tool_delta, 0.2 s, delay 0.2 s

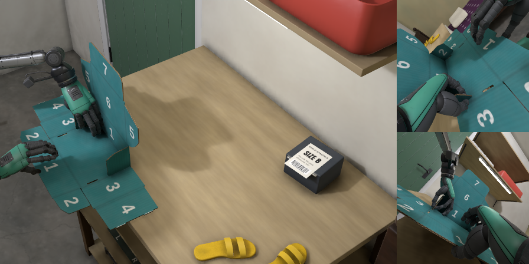R -432 1149 1113, 68 63 38, 55 -78 31, 64, tips 15 7 125, 21 86 125, 4 86 125, -12 87 121, -27 89 109. L -355 1154 1274, 3 99 17, -59 -12 80, 22, tips 16 -41 123, 20 -53 122, 4 -103 126, -12 -107 122, -29 -105 102. Base. Camera 1978, 0 68 73, 100 0 0

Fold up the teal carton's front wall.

R500552493507501499489t500502500i500500500m500500500l500500500 L500502516494502499485t500484494i500512494m497500502r500500500l500500500 B500500500
